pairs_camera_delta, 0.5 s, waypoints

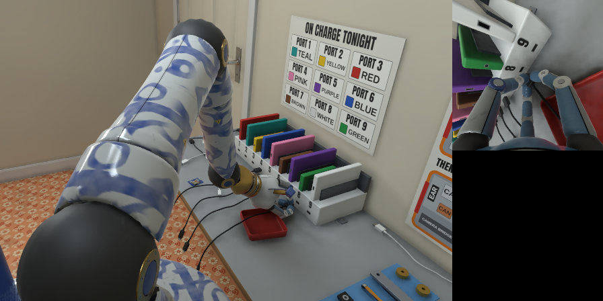R 169 144 920, 69 38 62, -56 82 13, 8, tips 0 -6 145, 12 6 146, -15 8 146. Base. Camera 1367, 4 -88 -47

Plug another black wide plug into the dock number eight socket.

position x=+3 y=-1 z=-1 rotation rx=+1.6 ry=+1.0 rz=-1.1 grip=-8 thumb thumb_x=+0 thumb_y=+7 thumb_z=-4 index index_x=-15 index_y=-5 index_z=-8 middle middle_x=+17 middle_y=-6 middle_z=-9 | base forward=+0 left=+0 turn_left=+0.0
